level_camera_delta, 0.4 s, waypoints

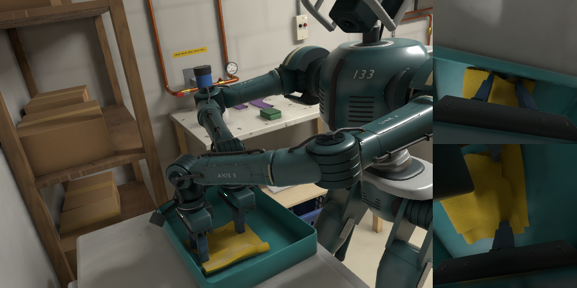R -15 519 699, 0 100 0, -44 0 90, 0. L -115 519 633, -1 100 0, -45 0 89, 46. Base. Camera 1390, -5 38 92, 99 14 0

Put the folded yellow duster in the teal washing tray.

R507503508500500500500 L500505500500500500500
